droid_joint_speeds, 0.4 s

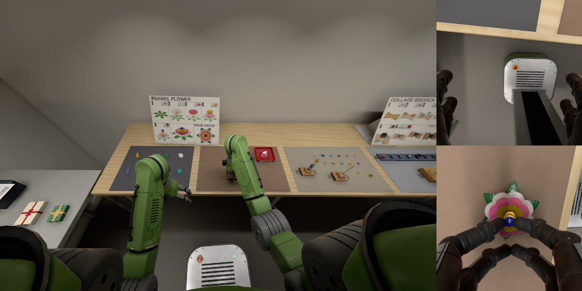R joints -14 -13 57 65 126 140 -39, 473 -100 42, 0 0 -100, -100 2 0, 8, tips 18 -11 146, 18 13 145, -18 8 144, -18 -5 144. L joints -3 -55 83 87 116 152 -150, 343 182 104, 0 0 -100, 0 -100 0, 126, tips 18 74 147, 18 -74 147, -18 -74 147, -18 74 147. Torso joints 766. Base. Camera 107 -4 745, 63 -4 -78, -6 -100 0

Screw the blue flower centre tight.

[0.06, 0.28, -0.43, 0.24, -0.14, 0.17, 1.98, 1.00, 0.000, 0.000, 0.000, 0.000, 0.000, 0.000, 0.000, 0.000, 0.000, 0.000, 0.000, 0.000, 0.00, 0.00, 0.00, 0.00, 0.00, 0.00, 0.00, 0.00, 0.000, 0.000, 0.000, 0.000, 0.000, 0.000, 0.000, 0.000, 0.000, 0.000, 0.000, 0.000, 0.000, 0.000, 0.000, 0.000]
